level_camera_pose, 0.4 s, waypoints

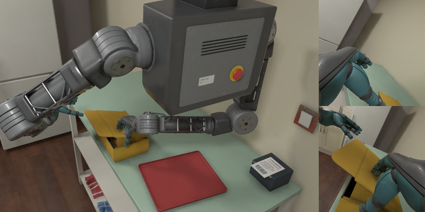R -122 751 944, -30 94 18, -39 -29 87, 80, tips 15 0 124, 21 95 126, 4 94 125, -13 95 122. L -340 696 1071, 82 30 48, 44 20 -88, 94, tips 15 8 124, 21 -101 125, 4 -102 125, -12 -102 122. Base. Camera 865, 2 53 85, 100 -5 0
R469688486470594518461471587080t500500500i500500500m500500500r500500500 L415674518582530548544520412094t500500500i500500500m500500500r500500500 B500500500

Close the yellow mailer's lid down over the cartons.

R469693486475597498450488586079i500498500 L416676512581546537521536409095i500501501
